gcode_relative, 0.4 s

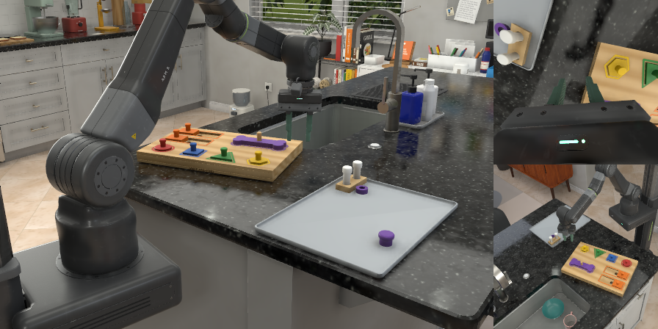R 660 92 113, 0 0 -100, -72 70 0, 38. Base. Camera -248 -881 531, 56 75 -35, 80 -60 -1

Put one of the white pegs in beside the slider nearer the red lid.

G91 G1 X17.9 Y-93.7 Z-4.3
